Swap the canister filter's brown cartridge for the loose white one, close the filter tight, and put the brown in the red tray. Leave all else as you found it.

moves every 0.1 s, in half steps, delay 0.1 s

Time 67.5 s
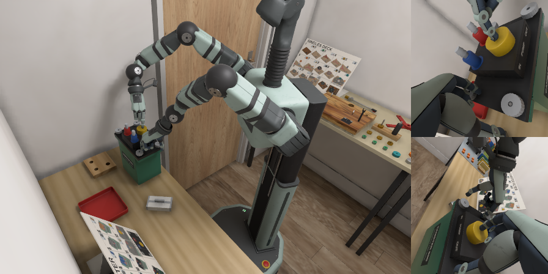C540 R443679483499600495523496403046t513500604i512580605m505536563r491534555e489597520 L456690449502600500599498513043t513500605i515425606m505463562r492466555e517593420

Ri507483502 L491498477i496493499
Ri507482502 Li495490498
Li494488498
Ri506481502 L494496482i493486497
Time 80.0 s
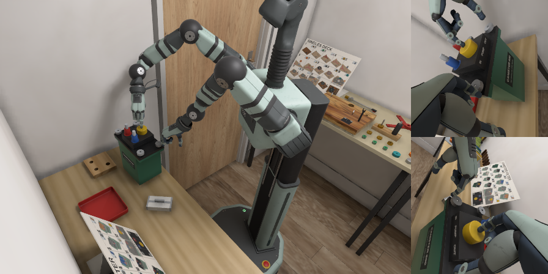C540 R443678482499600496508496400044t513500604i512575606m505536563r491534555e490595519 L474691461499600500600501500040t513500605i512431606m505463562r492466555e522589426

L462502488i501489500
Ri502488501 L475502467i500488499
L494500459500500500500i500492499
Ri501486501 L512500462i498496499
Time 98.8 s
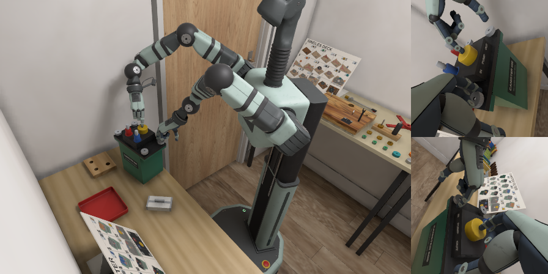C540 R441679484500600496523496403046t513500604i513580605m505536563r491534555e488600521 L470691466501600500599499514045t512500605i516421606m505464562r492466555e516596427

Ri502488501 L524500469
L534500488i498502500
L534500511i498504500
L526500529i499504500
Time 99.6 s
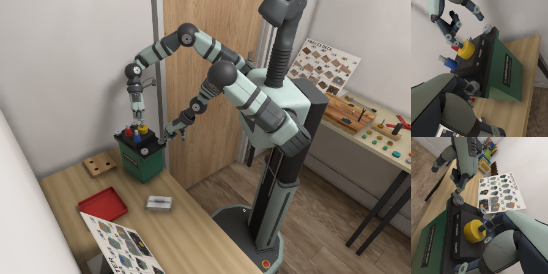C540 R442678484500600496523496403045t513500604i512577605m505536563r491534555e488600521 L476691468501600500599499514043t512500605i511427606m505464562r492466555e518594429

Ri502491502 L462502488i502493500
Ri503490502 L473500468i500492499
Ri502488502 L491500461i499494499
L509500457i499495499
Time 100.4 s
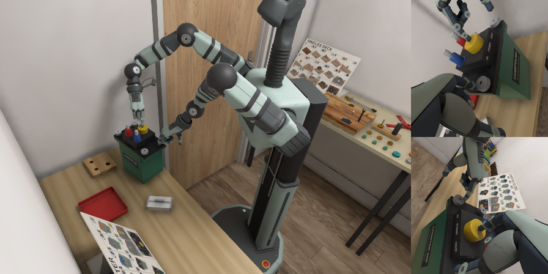C540 R441678484500600496523496403045t513500604i513577606m505536563r491534555e488600522 L475691461500600500599500514049t512500605i513415604m505464562r492466555e517594423

L509500539i500508501
Ri501491500 L489500545i502507501e494516525
L471502534i503501501
Ri502492501 L460502512i503497500
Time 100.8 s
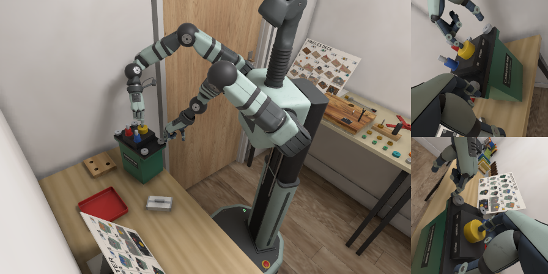C540 R442678484500600496523496403045t513500604i512577605m505536563r491534555e488600521 L476690468501600500599499514042t512500605i511427606m505464562r492466555e518594429

L461502490i502494500
L471500468i501491499
L488500456i499490499
L507500454i499493499
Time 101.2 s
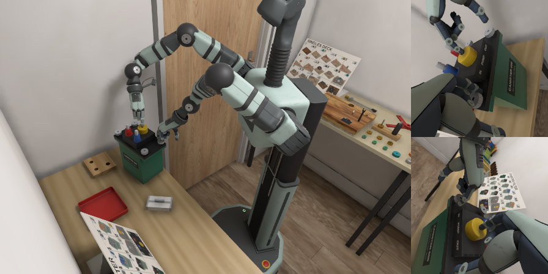C540 R441679485500600496523496403047t513500604i513581605m505536563r491534555e488600521 L470691466501600500599499513045t512500605i516422606m505464562r492466555e516596427

Ri501487502 L525500467i499498499
Ri501487501 L536500488i498501500
L532500512i498503500
Ri501490501 L523500531i498505501
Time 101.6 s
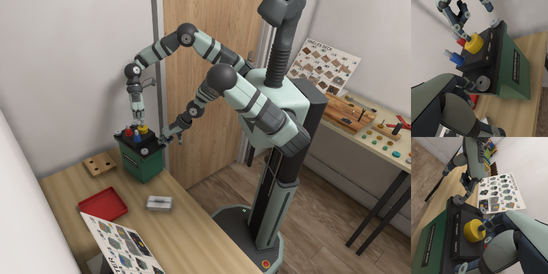C540 R441678484500600496523496403045t513500604i513577606m505536563r491534555e488600521 L475690461500600500599500514048t512500605i513415604m505464562r492466555e517594423

L509500539i500506501
Ri501491501 L489500543i503506502
Ri502492501 L468502535i503501500
Ri502493501 L457502514i503497500
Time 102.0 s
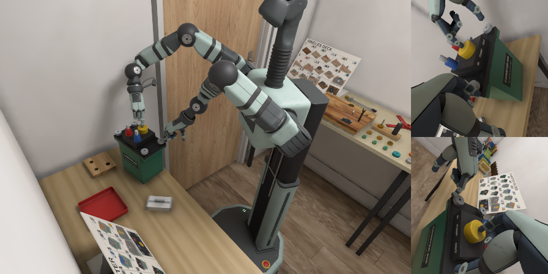C540 R442678484499600496523496403044t513500604i512577606m505536563r491534555e488600521 L476690468501600500599499514043t512500605i511427606m505464562r492466555e518594429

L455502489i502493499
L459500465i501492499
Ri502488501 L472500462i500494499
L489500479i499498500
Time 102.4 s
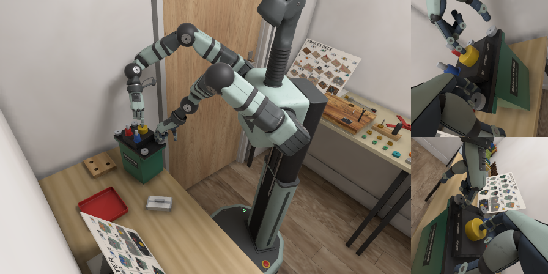C540 R441679484500600496523496403046t513500604i513580605m505536563r491534555e488600522 L468690465501600500599499514045t512500605i514421605m505464562r492466555e516596427

L497500495i499500500
hold
Li499501500
hold
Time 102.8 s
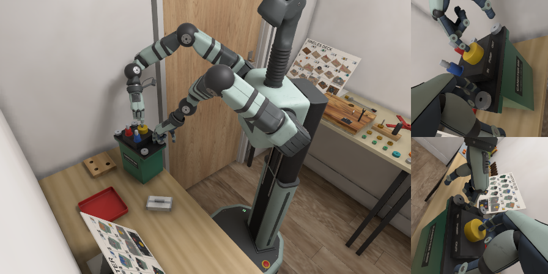C540 R441679484500600496523496403045t513500604i513579605m505536563r491534555e488600521 L467690464501600500599499514046t512500605i513421605m505464562r492466555e516596425

L503500497
Ri502489502 L518500486
L534498478
L539498485
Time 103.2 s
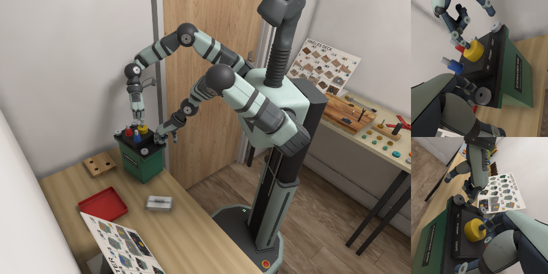C540 R441678484500600496523496403046t513500604i513579605m505536563r491534555e488600521 L470690462501600500599499514046t512500605i512421605m505464562r492466555e516595425

L537500501
L530502520i501503501
Ri501490501 L518502534
L500500541i503504501
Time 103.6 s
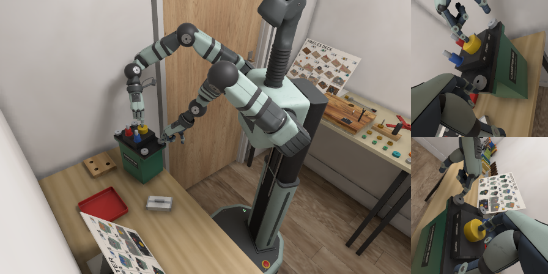C540 R441678484500600496523496403045t513500604i513578606m505536563r491534555e488600522 L477690463500600499599500515046t512500605i510420605m505464562r492466555e518593425

L479500542i504501501
L464502522i503497500
Ri502491501 L459502500i502495500
L469500478e489508479
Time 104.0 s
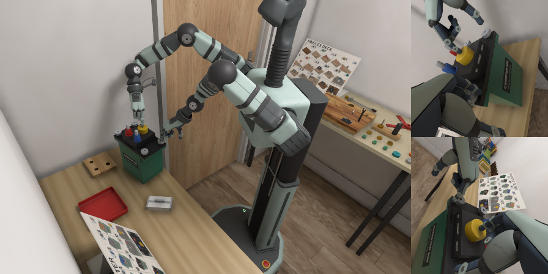C540 R441679484500600496523496403046t513500604i512580605m505536563r491534555e488600521 L473690469501600500599499514043t512500605i514425606m505464562r492466555e518595430

Ri502489501 L485500463i500496499e492502467
L502500459i498498499
Ri502488501 L519500466i498500500
L529498483i498502500
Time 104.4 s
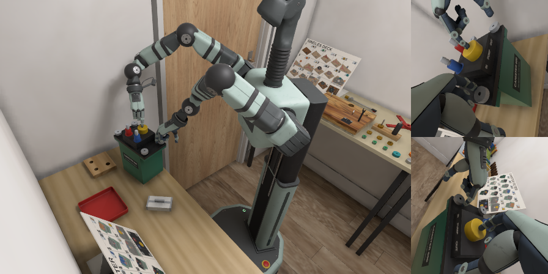C540 R441678484500600496523496403046t513500604i513579605m505536563r491534555e488600521 L471690462501600500599499514046t512500605i514419605m505464562r492466555e516595425

L534500502i499502500
L530502522
L518500535i501502501
Ri501491501 L497500538
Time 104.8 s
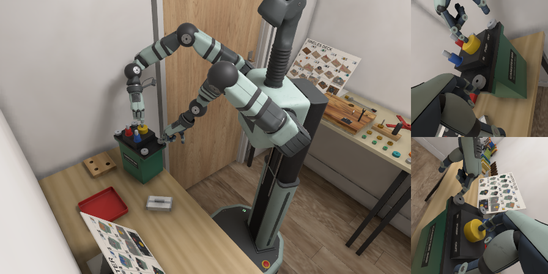C540 R441678484500600496523496403045t513500604i513578605m505536563r491534555e488600521 L477690463501600500599499514044t512500605i511423605m505464562r492466555e518593425

L477500533i501498500
L465500516
Ri502490501 L460500496i500496499
L463502474i500496499
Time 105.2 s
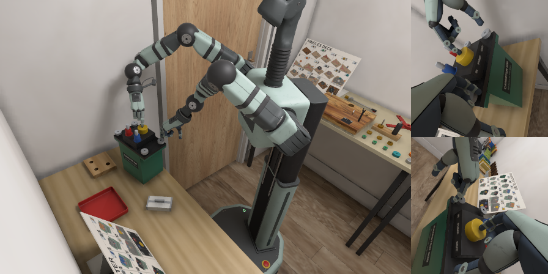C540 R441679484500600496523496403046t513500604i512580605m505536563r491534555e488600521 L472690469501600500599499514044t512500605i513423606m505464562r492466555e518595430

L470502464
Ri502489501 L482500473i499500500
Ri502489501 Li500501500
L498500500
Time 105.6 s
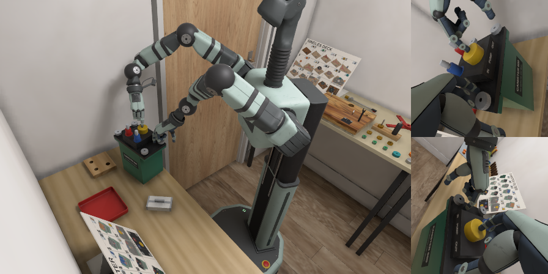C540 R441678484500600496523496403045t513500604i513578605m505536563r491534555e488600521 L467690464501600500599499514046t512500605i513420605m505464562r492466555e516596426

hold
R503522505t500502500i501491501 Lt501499500i500503500
R503508505t500506500i500491500 L500496498t501496500i500506500
R501492504510506501500t500509500i500489500 L500490498t500492500i499509500
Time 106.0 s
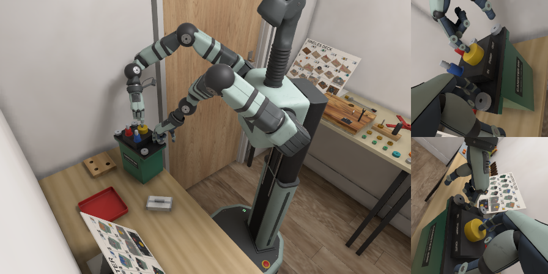C540 R441678484500600496523496403045t513500604i513579605m505536563r491534555e488600521 L467690464501600500599499514044t513500605i513423605m505464562r492466555e516596426

R496484507508516500500t500511500i500487500 L502482500t500490500i500506500
R496480507504526501500t501514500i501486500m500500499r500500499 L504476501500502502500t500491500i500506500
R498484508501532502500t502533493i503470493m500500497r500500498 L504478499500506502500t500496500i501507500
R497492505502536500500t500497500i500501500m500500499r501500500 L503484497500510500500t501479497i502525496m500500498r500500498
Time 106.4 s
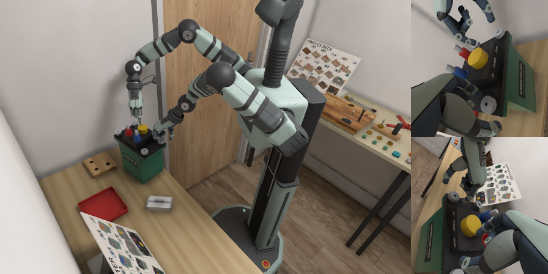C540 R440676486500600499509499400023t513514604i513563605m505536562r491534555e491595521 L466686464500600499599500513030t513490605i513431605m505464562r492466555e518593425

R493498502502536500500t499492500m500500501r500500501 L501490496500514500500t500501500i500501500m499500500r500500501
R488500505502536500500t499489502i498511503 L497494495500516500500t500501500i500497501r500500501
R490500506500536500500t499496501i499505501 L496496499502516500500i499488502m500500501r500500501
R492500506500536502500t500498500i500502500 L498496500502516500500t500503500
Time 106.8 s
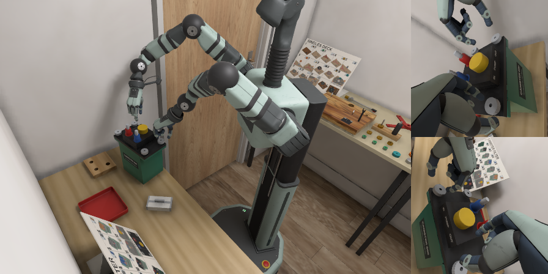C540 R438675487501600500481500402023t513514604i513564605m505536562r491534555e494590520 L466684464500600499600500502023t513486605i513437605m505464562r492466556e519592421

R494500507501534502500i500503500 L500496498500516500500
R494500507502534500500 L500496498500516500500t500501500
R492502506500536500500 L499498498500516500500
R490502506500536500500 L499500498500516500500
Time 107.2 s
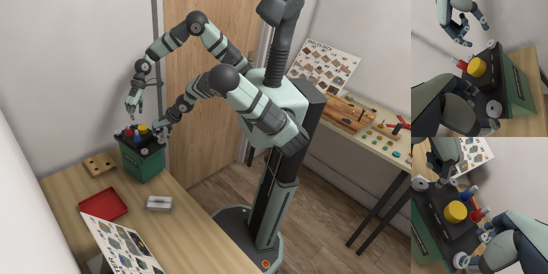C540 R436676489500600500455500411026t512512604i513566605m505536563r491534555e498587518 L465684464500600500599500490026t513488604i513434606m505464562r492466556e519591417

R490502506500536500500 L499500498500516500500
R492502506500536502500e508494477 L499502498500516500500
R493502504501534502500 L499504498500516500500
R495504505502534500500 L499504496502514500500e491514477
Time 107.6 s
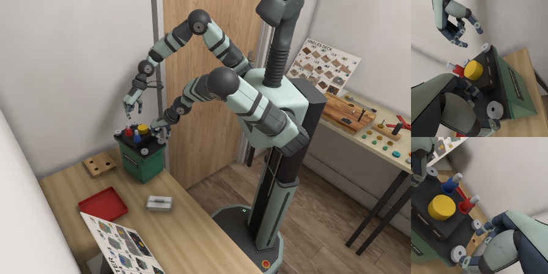C540 R433677491500600499433500426027t512512604i513566605m505536563r491534555e500584515 L464684464501600499597499477027t513488605i513434606m505464562r492466556e518592414

R493506504500536500500 L500510498502512500500
R493514504500534500500 L500516498500510500500
R497532505500522500500 L500518500500506500500
R499550504500512500500 L502516500
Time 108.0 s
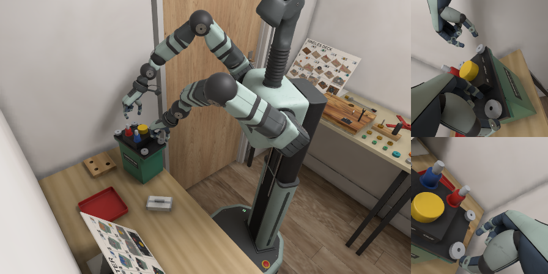C540 R431679492500600500416500445027t512512604i513566605m505536563r491534555e502584510 L463687463501600500595499469027t513488605i513434606m505464562r492466556e517594410

R500548500 L502514500
R502536499 L502510499
R504518499
L504500499
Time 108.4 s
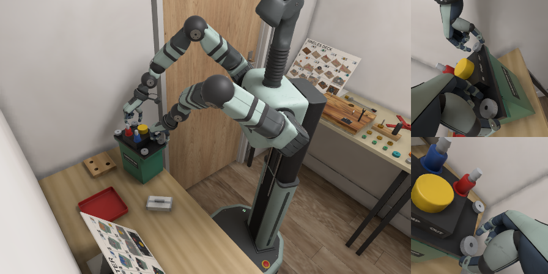C540 R430689493501600500414500448027t512512604i513566605m505536563r491534555e497588509 L463690463501600500595499469027t513488605i513434606m505464562r492466556e515596410

hold
hold
hold
hold
hold
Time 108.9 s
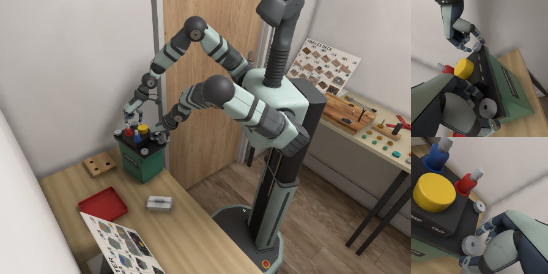C540 R431689493500600500415500448027t512512604i513566605m505536563r491534555e497589509 L463690463501600500595499469027t513488605i513434606m505464562r492466556e515596410

R504498499 L504498499
L506498500
hold
hold
R502498499
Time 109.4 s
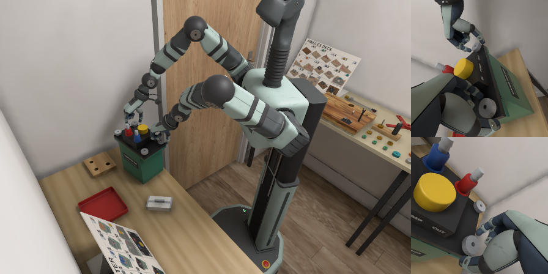C540 R431689493500600500415500448027t512512604i513566605m505536563r491534555e497589509 L464690463501600500595499469027t513488605i513434606m505464562r492466556e515596411

R504498499
R507498498
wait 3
Rt500504500i500496500 Lt500496500i500505500
Rt500508500i500493500 Lt500493500i500506500
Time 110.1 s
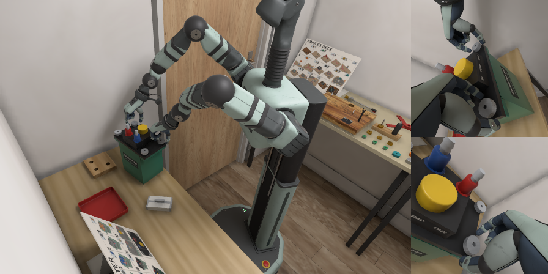C540 R431689492500600500415500448027t512512604i513566605m505536563r491534555e497588509 L464690463501600500595499469027t513488605i513434606m505464562r492466556e515596411

Rt500510500i500490500 Lt500490500i500506500
Rt500504500i500495500 Lt500495500i500507500
Rt500503500i500495500 Lt500496500
Rt500499500i500498500 Li500504499
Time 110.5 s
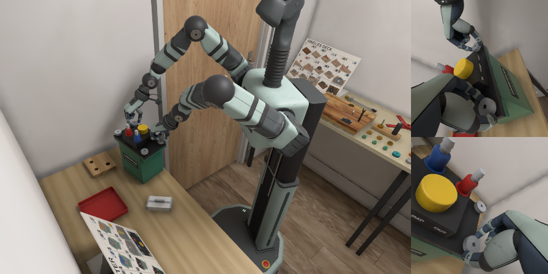C540 R431689492500600500415500448015t512520604i513558605m505536563r491534555e497588509 L464690463501600500595499469015t513480605i513442606m505464562r492466556e515596411

Rt501504499i501494499m500500499r500500499 Lt501493499i501508498m500500499r500500499
Rt501509498i501490497m500500497r500500497 Lt501489497i502511497m500500497r500500497
R504498499500484500500 L502498499500484500500i501510497
R504498499500454500500t500509498i501490497m500500497 L502498499500454500500t500489497m500500497
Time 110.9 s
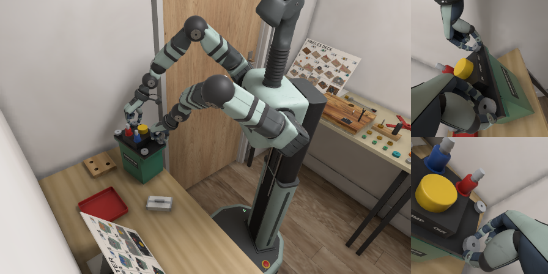C540 R431689492500600500415500447012t513521604i513556605m505537561r491534554e497588509 L463690463501600500596499470012t513478604i513444605m505464560r492466554e515596411

R504498501500434500500t501509498m500500497r500500498 L502498500500434502500t500490498m500500497r500500498
R503498503500428500500r500500498 L502500500498428501500r500500498
R504496501500444500500m500500497r500500498 L502496500500444500500m500500497r500500498
R502490499500474500500r500500498 L502488499500472500500
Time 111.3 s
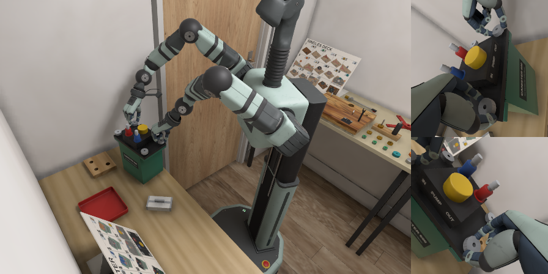C540 R431689493500600500449500414012t513522604i512556605m505537558r491534551e492593516 L464690464501600499599499517012t512479604i513445605m505463557r492466551e515596424

R503480497500494500500 L503480497m500500497r500500498
R505472497m500500498r500501498 L505474497
R504472499 L505474497
R502478499 L502478499t502489497m500499499r500499498
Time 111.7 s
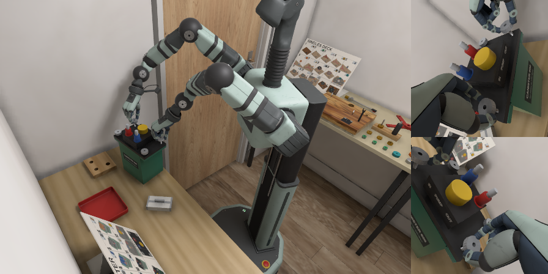C540 R432684492500600500455500411012t513522604i512556605m506537555r491534549e492593518 L464686463501600500597500524012t512479605i513445605m506463554r492466549e517595427

R503478497500504500500t500508498m500501498r500501498 L506484493500502500500
R504472493500508500500 L512488478500504500500
R498472508500516500500 L523492458500506500500e503488453
R482478537502526500500 L536498441500508500500m500500499r500499499e506488435
